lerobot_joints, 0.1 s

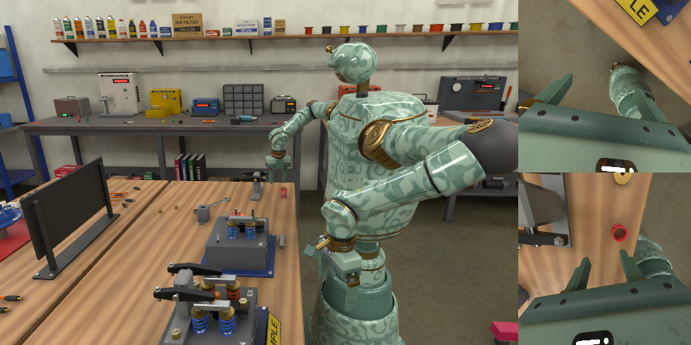R joints 66 85 -86 132 -136 86 106, 305 -356 103, 1 0 -100, -99 -17 -1, 53. L joints 41 112 -70 139 94 -64 70, 223 430 136, 0 -1 -100, 30 -95 1, 110. Torso joints 354. Base. Camera 408 1039 661, -1 -94 -35, -100 2 -1
{"right_j1.pos": 66.1, "right_j2.pos": 84.5, "right_j3.pos": -86.4, "right_j4.pos": 132.4, "right_j5.pos": -136.2, "right_j6.pos": 86.3, "right_j7.pos": 106.2, "right_grip.pos": 48, "left_j1.pos": 40.9, "left_j2.pos": 111.9, "left_j3.pos": -69.8, "left_j4.pos": 138.9, "left_j5.pos": 94.3, "left_j6.pos": -64.3, "left_j7.pos": 69.5, "left_grip.pos": 100, "t1.pos": 354.4, "forward.pos": 0.0, "left.pos": 0.0, "turn_left.pos": 0.0}

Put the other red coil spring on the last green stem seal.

{"right_j1.pos": 63.0, "right_j2.pos": 89.8, "right_j3.pos": -88.1, "right_j4.pos": 132.7, "right_j5.pos": -135.8, "right_j6.pos": 80.0, "right_j7.pos": 105.0, "right_grip.pos": 48, "left_j1.pos": 40.9, "left_j2.pos": 111.7, "left_j3.pos": -69.7, "left_j4.pos": 138.8, "left_j5.pos": 94.3, "left_j6.pos": -64.4, "left_j7.pos": 69.6, "left_grip.pos": 100, "t1.pos": 354.4, "forward.pos": 0.0, "left.pos": 0.0, "turn_left.pos": 0.0}
